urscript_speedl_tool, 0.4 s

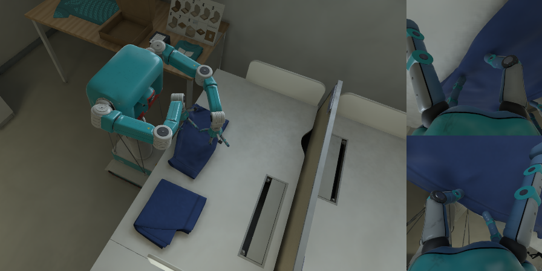R -24 1353 961, 18 98 -10, -49 0 -87, 52, tips 0 -33 123, 96 0 108, 0 32 124, -96 0 109. L 156 1351 859, 0 100 -1, -49 -1 -87, 51, tips 0 32 123, 96 0 108, 0 -32 123, -96 0 108. Base. Camera 1392, 6 84 55, 100 -7 0

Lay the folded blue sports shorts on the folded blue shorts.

speedl(in_tool([-0.002, -0.001, 0.017, 0.00, 0.00, 0.00]), a=5) # right
rq_move(151) # right
set_thumb([0.000, 0.000, 0.000]) # right
set_index([0.000, 0.000, 0.000]) # right
set_middle([0.000, 0.000, 0.000]) # right
set_ring([0.000, 0.000, 0.000]) # right
speedl(in_tool([0.002, 0.000, 0.016, 0.00, 0.00, 0.00]), a=5) # left
rq_move(152) # left
set_thumb([0.000, 0.000, 0.000]) # left
set_index([0.000, 0.000, 0.000]) # left
set_middle([0.000, 0.000, 0.000]) # left
set_ring([0.000, 0.000, 0.000]) # left
set_base([0.000, 0.000, 0.000])
